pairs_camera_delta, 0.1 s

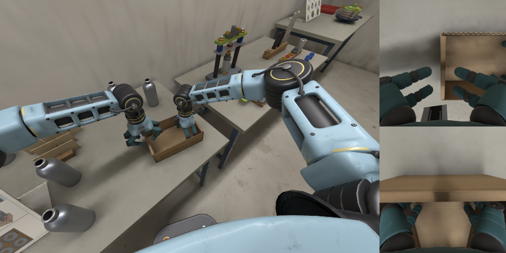R -18 26 685, 0 62 79, 48 69 -54, 87, tips 18 -52 131, 19 52 132, -19 51 131, -19 -52 131. L -177 55 579, 1 62 79, 88 -38 29, 34, tips 19 25 110, 19 -25 110, -19 -25 110, -19 25 110. Base. Camera 573, 0 -61 -79

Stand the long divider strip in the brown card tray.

R: position x=+1 y=-30 z=-38 rotation rx=+0.1 ry=-0.3 rz=+0.2 grip=+2 thumb thumb_x=+0 thumb_y=+0 thumb_z=+0 index index_x=+0 index_y=+1 index_z=-1 middle middle_x=+0 middle_y=-2 middle_z=+0 ring ring_x=+0 ring_y=+1 ring_z=+1 | L: position x=+1 y=-12 z=-13 grip=+1 thumb thumb_x=+0 thumb_y=+0 thumb_z=+0 index index_x=+0 index_y=+0 index_z=+0 middle middle_x=+0 middle_y=+0 middle_z=+0 ring ring_x=+0 ring_y=+0 ring_z=+0 | base forward=+0 left=+0 turn_left=+0.0
